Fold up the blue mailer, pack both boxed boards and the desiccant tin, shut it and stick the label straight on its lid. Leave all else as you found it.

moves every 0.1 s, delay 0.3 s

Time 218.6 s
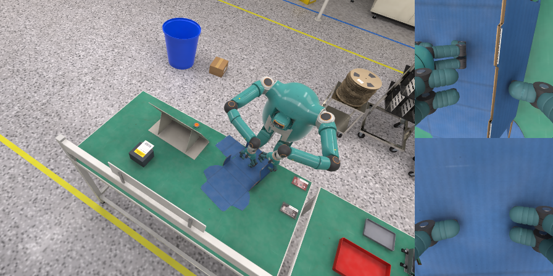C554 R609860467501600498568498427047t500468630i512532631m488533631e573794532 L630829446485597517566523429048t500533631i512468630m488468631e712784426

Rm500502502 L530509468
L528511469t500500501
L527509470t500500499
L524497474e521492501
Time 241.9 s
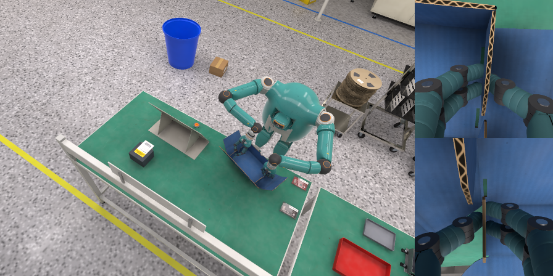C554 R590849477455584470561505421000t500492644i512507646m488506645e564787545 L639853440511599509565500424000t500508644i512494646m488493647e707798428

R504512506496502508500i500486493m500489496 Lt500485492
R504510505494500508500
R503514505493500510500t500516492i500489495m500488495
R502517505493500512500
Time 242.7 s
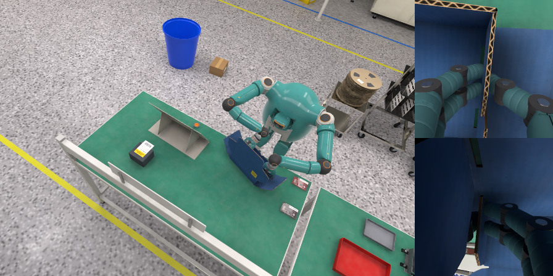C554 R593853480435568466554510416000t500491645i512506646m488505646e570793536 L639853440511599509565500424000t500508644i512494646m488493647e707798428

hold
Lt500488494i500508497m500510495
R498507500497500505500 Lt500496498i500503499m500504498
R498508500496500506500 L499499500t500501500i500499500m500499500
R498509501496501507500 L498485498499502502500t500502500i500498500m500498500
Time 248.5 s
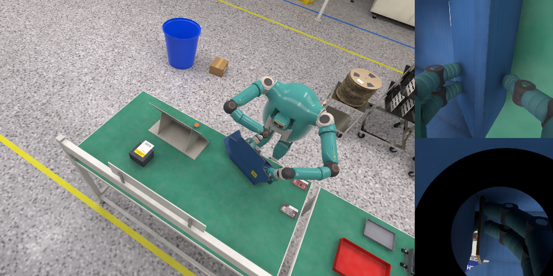C554 R593854480430561463553509416000t500491645i512506645m488505646e572795534 L629848435468591528555542427042t500529645i512470646m488470647e720801427

L499511501480500485500i500504500
L499507500487500491500i500504500
hold
hold
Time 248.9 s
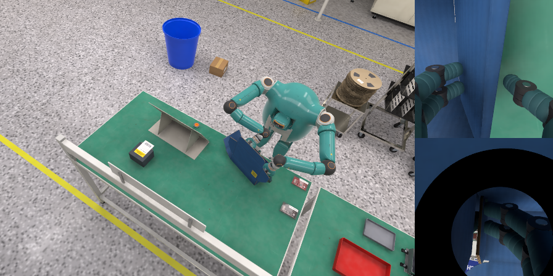C554 R593854480430561463553509416000t500491645i512506645m488505646e572795534 L629853435487599495561504420041t500530645i512471647m488472647e708797428

Lt500499501m500499500
Lt500497501i500502500m500504500
L500501498t500496500i500501500m500505500
Lt500495500
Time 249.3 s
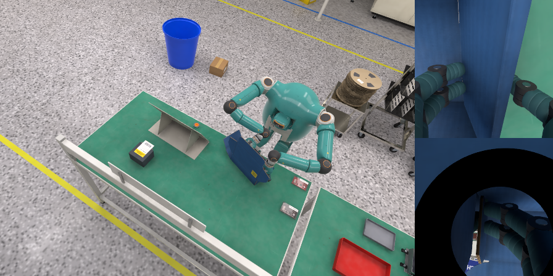C554 R593854480430561463553509416000t500491645i512506645m488505646e572795534 L629854435492599488561495421040t500530645i512472647m488473647e707797428

L501502498501499500500t500495500m500499500
L501502497t500495500
L501501497501500501500t500495500
L501501498t500495500
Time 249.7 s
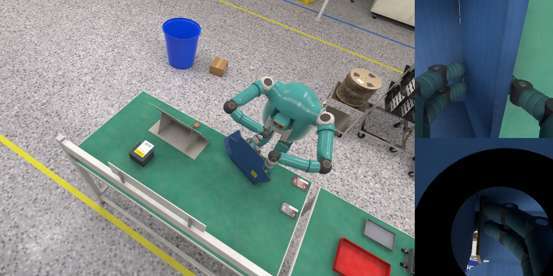C554 R593854480430561463553509416000t500491645i512506645m488505646e572795534 L629854434492599488561496421034t500524645i512473647m488474647e707797428

L501502498t500495500i500501500
L501502497501500501500t500495500
L501502497502500501500t500495500
L501501498502500501500t500495500
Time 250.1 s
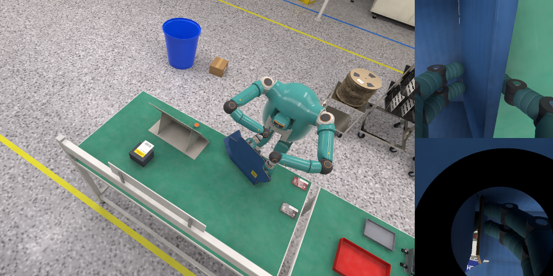C554 R593854480430561463553509416000t500491645i512506645m488505646e572795534 L629854434491599489561497421030t500518645i512472647m488472647e709797428

L501501498t500495500
Lt500495500
L500501498t500495500
L500502498t500497499i500505499m500504499
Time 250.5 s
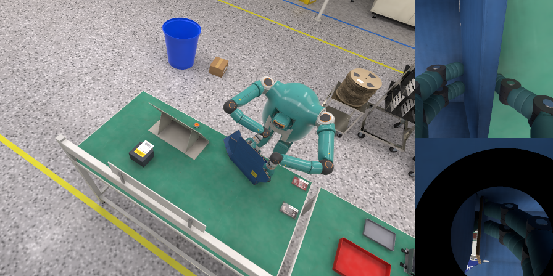C554 R593854480430561463553509416000t500491645i512506645m488505646e572795534 L630854433489599491561500421024t500512645i512471647m488472647e710797427

L500502498t500489494i500512497m500512497
Lt500482489i500519494m500518494
Lt500481488i500518494m500518494
Lt500482490i500513496m500513496
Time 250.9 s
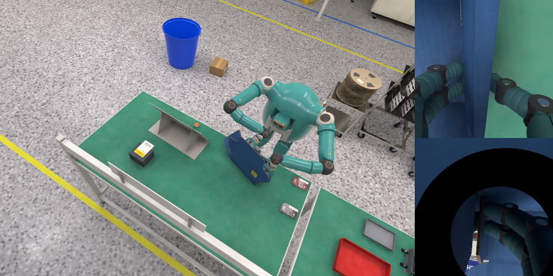C554 R593854480430561463553509416000t500491645i512506645m488505646e572795534 L630855432489599491561500421017t500508645i512474647m488474646e711798427

Lt500484492
hold
L499500502499500501500t500486493i500508498m500509498
L500500503492501507500t500488494i500506498m500507498
L500501504484501513500t500490496i500505499m500506499
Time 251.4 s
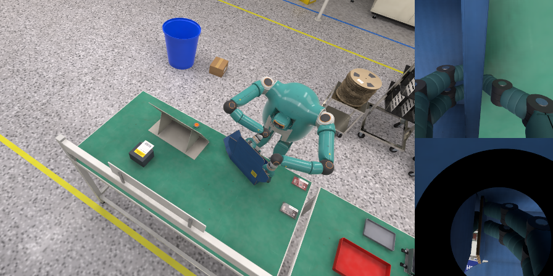C554 R593854480430561462553509416000t500491645i512507646m488505646e571795534 L631855431490599491561499421004t500503643i512482644m488482644e711798427

L501501505480501517500t500492496i500504499m500505499
L502502505480502518500i500503499
L501503504480503518500t500492496i500503500m500504499
L501503504480503517500t500493496i500503500m500503499
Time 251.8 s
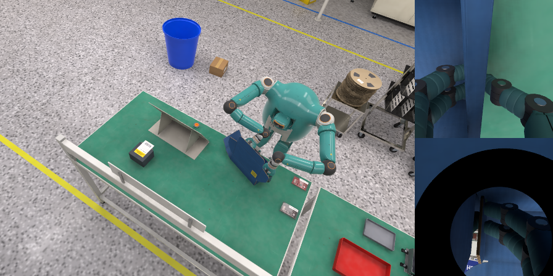C554 R593854480430561462553509416000t500491645i512507646m488505646e572795534 L631855432477594475561495421005t500504644i512482645m488482645e718799426

L501502504484503515500t500492496i500505499m500505498
L500502503488503512500m500505499
L500503503492502509500i500505499m500504499
L500507503495501506500t500492496m500503499
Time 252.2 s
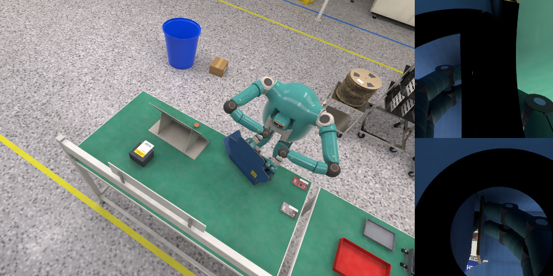C554 R593854480430561463553509416000t500491645i512507646m488505646e571795534 L631855432453574452561488422006t500504644i512481645m488482646e726806427

L500510503496501504500i500506499m500504499
L500512503496501504500
L500513503
L501514503t500491496
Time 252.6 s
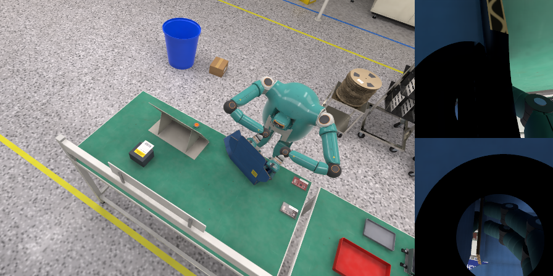C554 R594854480430561462553509416000t500491645i512507646m488505646e572795534 L631854432447566448561487422006t500505644i512481646m488483645e728807428

hold
hold
L501515502
L501516503
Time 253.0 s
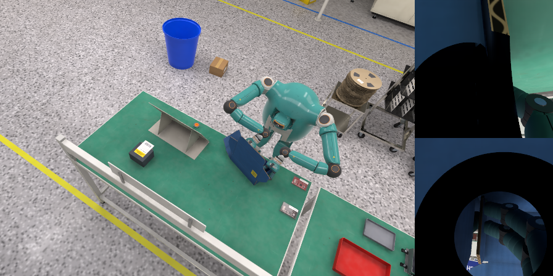C554 R593855480431562463553509416000t500491645i512507646m488505646e571795534 L631854432447567449560487421006t500505644i512482646m488483645e728807428

L501518503
L501519503e504515504
L502520503m500503499
L502520503
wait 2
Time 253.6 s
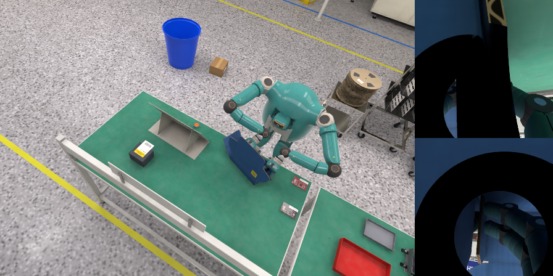C554 R593855480431562463553509416000t500491645i512507646m488505646e571795534 L631854432446567448560487421006t500505644i512482646m488483645e728806427

L502522503
L502523503
L502524503
L502526503
hold
hold
L503527503
L503528503
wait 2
L502522504502498502500t500495498i500502499m500501499
L500515505507498499500t500501500i500501500m500501500
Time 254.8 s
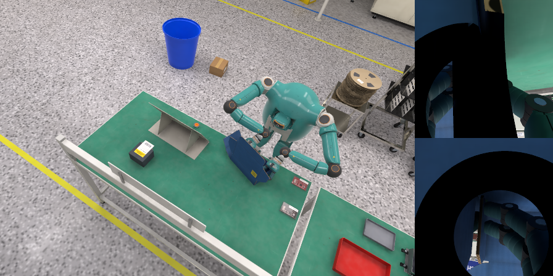C554 R593855480430561463553509416000t500491645i512507646m488505646e571795534 L630854432446565448559486421006t500505644i512482646m488484645e728806428

L498506505508499498500t500501500i500498500m500498500
L496497503506499498500t500502499i500496500m500497500
R498503500 L495494502509498493500t500501499i500494501m500495500
L495494501512498487500t500510499i500491501m500491501
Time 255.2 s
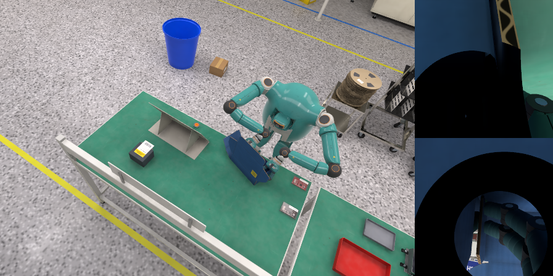C554 R593855480431562463553509416000t500491645i512507646m488505646e571796534 L631855433451574455560492421009t500509646i512483645m488484645e726804427

L495497500514499483500t500514499i500490501m500489501
L496500500515499480500t500515499i500491500
R499503500 L496501499516498479500t500507500i500494500m500497501
L496502499515498480500t500501500m500502500
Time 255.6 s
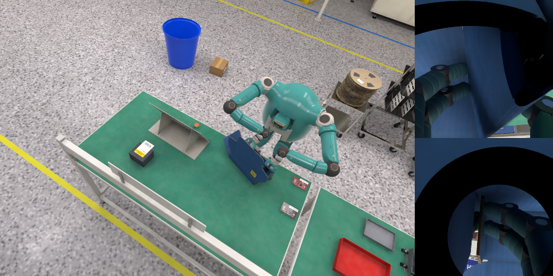C554 R593854480430561463553509416000t500491645i512507646m488505646e571795534 L629853434467589468561494421028t500519645i512472647m488475646e719799426

L498502500509499488500i500500499
L500502500503500496500i500504500m500504500
Li500507500m500504500
Li500509500
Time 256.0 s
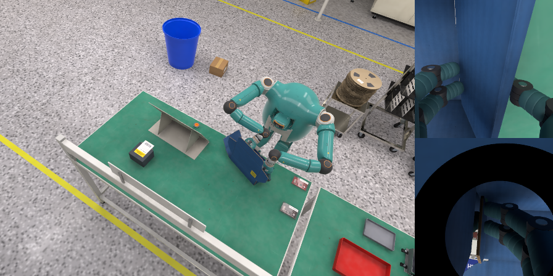C554 R593854480430560463553509416000t500491645i512507646m488505646e572795534 L628853434493599486561493421039t500525645i512466647m488472646e706796428

Li500507500m500504500
Li500506500
Li500505500m500503500
Li500505500
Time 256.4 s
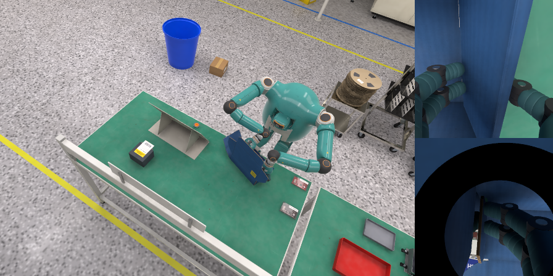C554 R593854480430560463553509416000t500491645i512507646m488505646e572795534 L628853434493599486561493421034t500525645i512473647m488474647e706796428

Li500505500
L500501500i500505499m500501500
Lm500499500
Lm500498500
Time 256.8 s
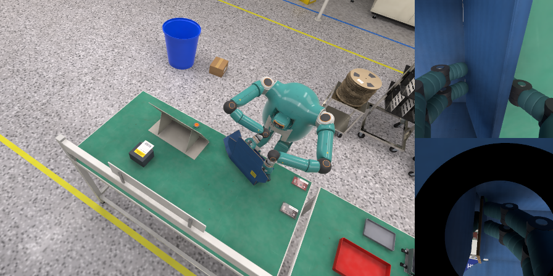C554 R593854480430560463553509416000t500491645i512507646m488505646e572795534 L629853434493599486561493421032t500525645i512476647m488476647e706796428

Lt500497501m500505500
L499501498501500500500t500496501i500502500
L498502496502501501500t500496501
L499502496502501501500t500494500m500500499
L501502497502500501500t500494500
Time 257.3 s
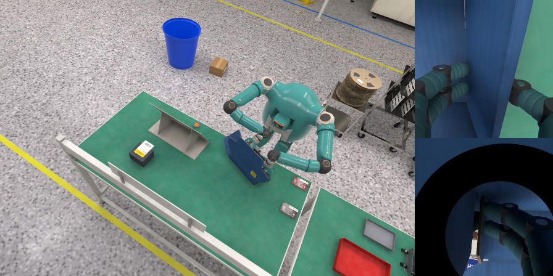C554 R593854480430561463553509416000t500491645i512507646m488505646e572795534 L628853434493599486561493421028t500523646i512477647m488478647e706796428

L501501498t500494500
L501501498t500494499i500501499
Ri500488494 L501501498501500501500t500494499m500499500
L501502498t500494499
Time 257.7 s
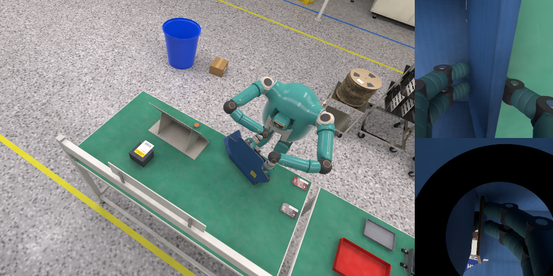C554 R593854480430561463553509416000t500491645i512507646m488505646e572795534 L628854433491599489560497420022t500516646i512477647m488478646e707796428

L501502498502500501500t500493497i500509498m500506499
L501501498502500501500t500487493i500516495m500514496
L501501498501500501500t500481489i500521492m500520493
L501501499i500516494m500515494
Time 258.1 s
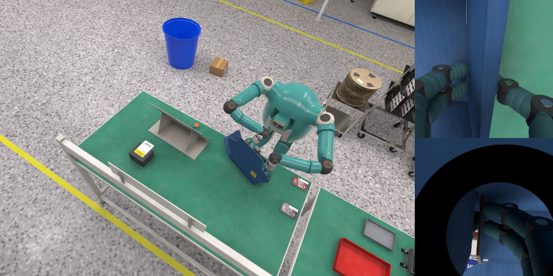C554 R593854480430561463553509416000t500491645i512506645m488505646e571795534 L629854432490599491560499420017t500511645i512477647m488477646e709797427

Lt500484492m500512496
L501500499
L500501499
L500501499i500514495m500513495
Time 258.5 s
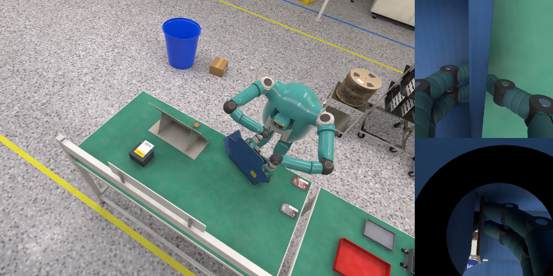C554 R593854480430561463553509416000t500491645i512506645m488505646e571795534 L629855432489599492560500420004t500506642i512485645m488485644e710797427

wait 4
L501500499
hold
hold
hold
L501501500491500507500t500488494i500512496m500512496
L502501501483501514500t500490496i500510497m500510497
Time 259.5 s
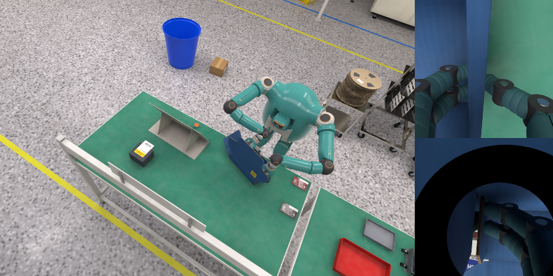C554 R593854480430561463553509416000t500491645i512506645m488505646e572795534 L630855432489599492560500420004t500505643i512485645m488485645e710797427

L504502502480501517500t500492497i500509498m500509497
L503503501479501518500t500492497i500507498m500508497
L503503501479502517500t500493496i500507498m500507497
L503503501480503516500t500494497
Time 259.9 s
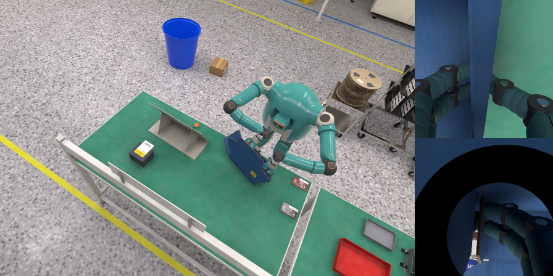C554 R593854480430561463553509416000t500491645i512506645m488505646e572795534 L630855432472592473560495420005t500506644i512484645m488484645e718798426

L502504501484503515500i500507498m500506497
L502503500488502513500t500494497m500505498e514513504
L502503500492501508500
L502507500495501505500t500494497i500507498
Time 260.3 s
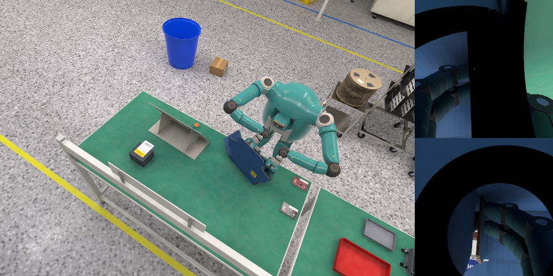C554 R593854480430561463553509416000t500491645i512506645m488505646e572795534 L630855432450572452560488421005t500507644i512484645m488485645e726805427

R498504499 L502510500496501504500
L502512500t500492496i500508498m500504499
L502513500
L502514500
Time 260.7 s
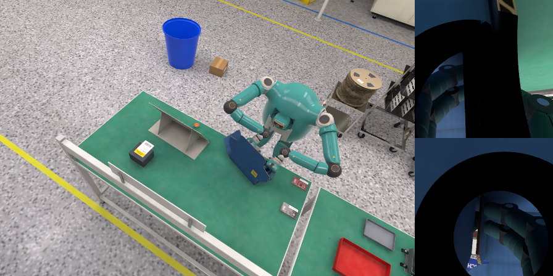C554 R593854480430560462553509416000t500491645i512506645m488505646e572795534 L630854432446566448560487421006t500507644i512484646m488485645e727806427

Li500507498
hold
hold
L503514500
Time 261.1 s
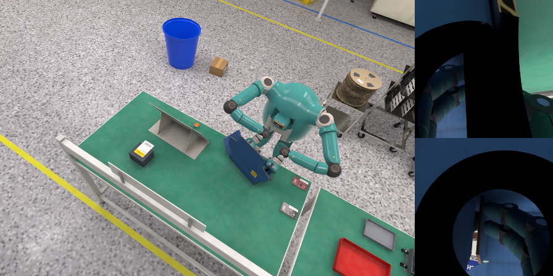C554 R593854480430561463553509416000t500491645i512506645m488505646e572795534 L630854432447568449559487421006t500507644i512484646m488486645e727805427

L503515500
L503517500
L503518500
L503519500
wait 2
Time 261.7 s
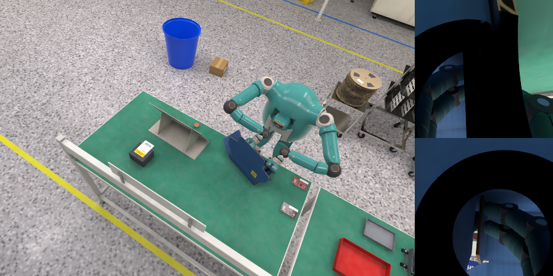C554 R593854480430561463553509416000t500491645i512506645m488505646e572795534 L630854432446567449559487420006t500507644i512484646m488486645e727806427

L503521500
L503522500
L503523500
L504525500
hold
hold
L504527501
L504528501
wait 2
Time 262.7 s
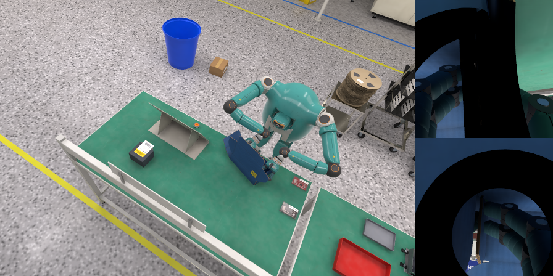C554 R593854480430561463553509415000t500491645i512506645m488505646e572795534 L629854432446566448559486420006t500507644i512484646m488486645e727806427

L504529501
L504530501
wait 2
L504525501502499503500t500496499i500504499m500501500
L503519502506498501500t500499500i500501500m500500501
R498502499 L501511502506498500500t500501500i500498500m500498500
L498502500504499500500t500502499i500496500m500497500
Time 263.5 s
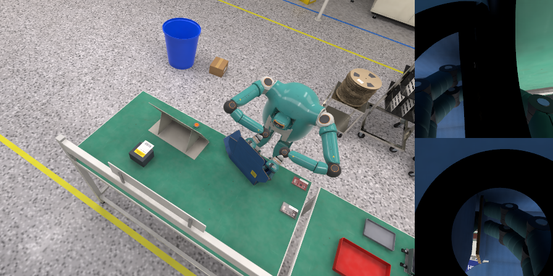C554 R593854480430561463553509415000t500491645i512506645m488505646e572795534 L629854432446568450559487420006t500508644i512484646m488486645e727805427

L498497500505499498500t500503499i500494501m500496500
L497493501507499495500t500512500i500490501m500491501
R499502500 L497494501510499490500t500515500i500490500m500490501
L496498500512499485500t500511501i500492500m500491501
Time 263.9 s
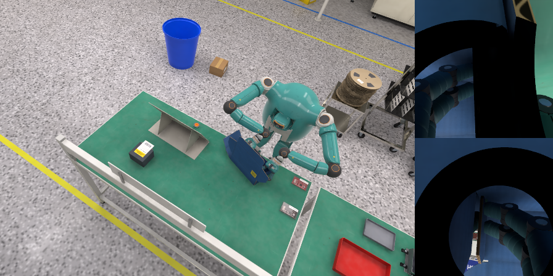C554 R593854480430561463553509416000t500491645i512506645m488505646e571796534 L630855433452576457560493421013t500511645i512481646m488483645e726803427

L496501499513499482500t500505501i500495500m500496501
L497502500514499481500i500498500m500501500
L497502500514498481500m500504500
L497502500513498483500t500499500i500502500
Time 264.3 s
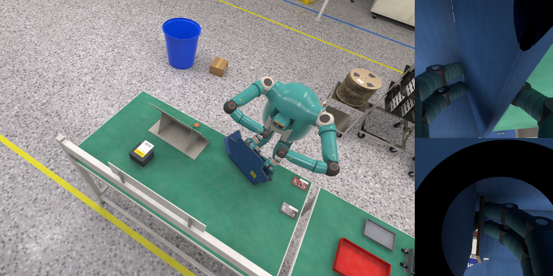C554 R593854480429560463553509415000t500491645i512506645m488505646e572795534 L628853433470590470560494420036t500524645i512470647m488473647e717797426

R500502500 L498502500508499489500i500505500m500504500
L500502500503500496500i500507500m500504500
Li500506500
hold
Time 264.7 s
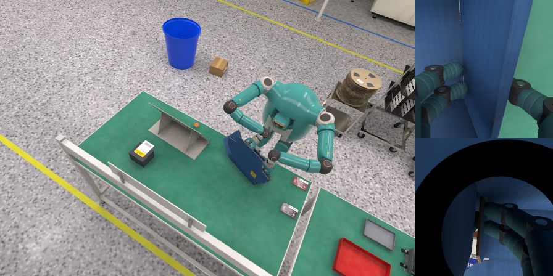C554 R593854480429560463553509415000t500491645i512506645m488505646e572795534 L628853434493599486560493420034t500524646i512471647m488476647e706795428

hold
Li500502500
hold
L500502500
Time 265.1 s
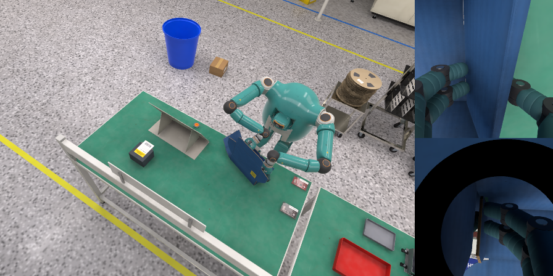C554 R593854480429560463553509416000t500491645i512506645m488505646e572795534 L628853434493599486560493420030t500524646i512476647m488477647e706795428

hold
Li500502500
L501502499
Ri500489495
Lt500494500i500501500
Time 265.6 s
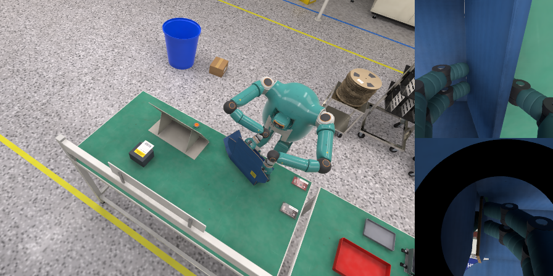C554 R593854480429560463553509416000t500491645i512506645m488505646e572795534 L628854434493599486560493420030t500524646i512477647m488478647e706795428

L500501499501500501500
L501502498502500501500t500494500e505498499
L502502497502500501500t500494500
L501501498502500501500t500494500
